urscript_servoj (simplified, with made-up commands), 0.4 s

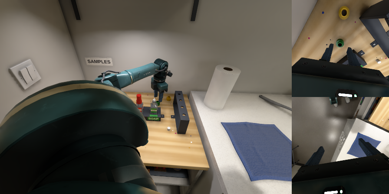R joints 123 33 -95 101 -60 98 -111, 401 -111 1240, 0 0 -100, 0 100 0, 110. L joints 39 65 -33 66 -111 90 -13, 445 570 937, -1 0 -100, -7 -100 0, 44. Torso joints 477. Base. Head 60 38. Camera 73 75 1418, 40 68 -61, 87 -50 0
right: servoj([2.1482, 0.5761, -1.6571, 1.7621, -1.0515, 1.7026, -1.9393])
right: rq_move(0)
left: servoj([0.6889, 1.1295, -0.5820, 1.1486, -1.9401, 1.5790, -0.2227])
left: rq_move(154)
set_torso([0.477])
set_base([0.000, 0.000, 0.0000])
set_head([1.0465, 0.6584])

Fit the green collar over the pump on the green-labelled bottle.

left: servoj([0.6666, 1.1077, -0.5947, 1.1164, -1.9542, 1.5261, -0.2345])
